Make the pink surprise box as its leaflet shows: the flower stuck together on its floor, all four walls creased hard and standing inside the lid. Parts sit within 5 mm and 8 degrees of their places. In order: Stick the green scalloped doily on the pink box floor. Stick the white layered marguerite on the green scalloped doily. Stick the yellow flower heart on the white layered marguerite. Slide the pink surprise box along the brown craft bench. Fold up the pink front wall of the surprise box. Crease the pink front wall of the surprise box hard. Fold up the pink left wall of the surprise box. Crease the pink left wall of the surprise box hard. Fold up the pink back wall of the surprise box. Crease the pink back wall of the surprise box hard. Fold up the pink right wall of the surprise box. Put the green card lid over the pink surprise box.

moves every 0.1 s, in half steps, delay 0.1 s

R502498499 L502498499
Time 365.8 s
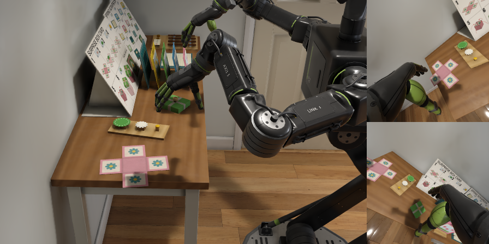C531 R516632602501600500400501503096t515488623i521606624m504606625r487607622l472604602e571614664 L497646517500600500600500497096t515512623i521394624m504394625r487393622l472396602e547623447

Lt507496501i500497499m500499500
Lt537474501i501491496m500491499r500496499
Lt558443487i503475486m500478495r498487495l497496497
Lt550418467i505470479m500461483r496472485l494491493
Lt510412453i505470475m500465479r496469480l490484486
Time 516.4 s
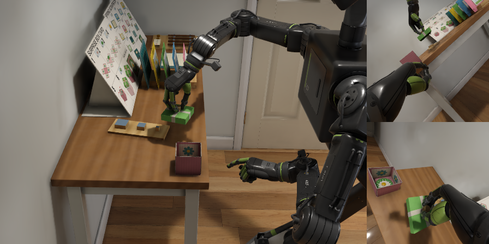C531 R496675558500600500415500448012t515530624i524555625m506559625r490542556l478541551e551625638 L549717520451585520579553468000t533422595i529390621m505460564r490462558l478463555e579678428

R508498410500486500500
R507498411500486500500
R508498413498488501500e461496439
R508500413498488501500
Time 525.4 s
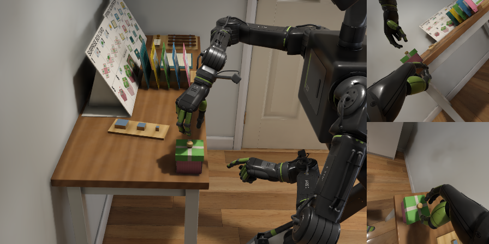C531 R510672534500600500433500426038t516520624i524573625m506573625r490541566l479539560e544624629 L549717520451585520579553468000t533422595i529390621m505460564r490462558l478463555e579677428

R534480567500500500500
R525486549
R514492527
R506496511
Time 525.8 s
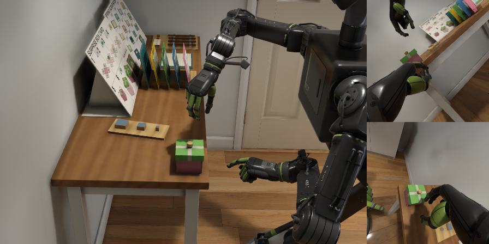C531 R517668547500600499433499426038t516520624i524573625m506573625r490541566l479539560e552623639 L550717520451585520579553468000t533422595i529390621m505460564r490462558l478463555e579678428

R503498500
hold
hold
hold
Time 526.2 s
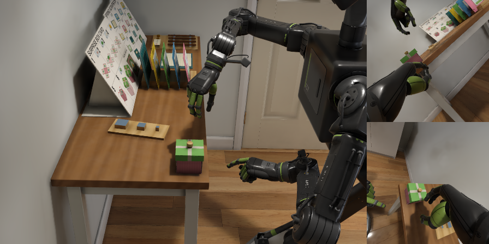C531 R517668548500600499433499426038t516520624i524573625m506573625r490541566l479539560e552622639 L549717520451585520579553468000t533422595i529390621m505460564r490462558l478463555e579678428

hold
hold
hold
hold
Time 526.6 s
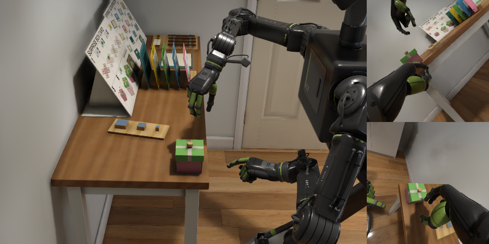C531 R517668548500600499433500426038t516520624i524573625m506573625r490541566l479539560e552622639 L549717520451585520579553468000t533422595i529390621m505460564r490462558l478463555e579678428

R502498499
hold
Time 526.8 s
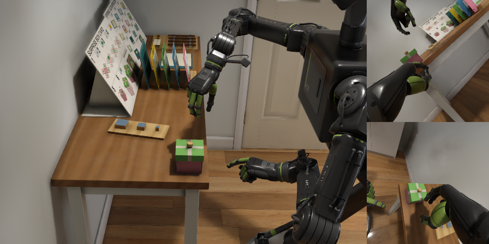C531 R517668548500600499433500426038t516520624i524573625m506573625r490541566l479539560e552622639 L549717520451585520579553468000t533422595i529390621m505460564r490462558l478463555e579678428

R502498499
hold
R502498499
done
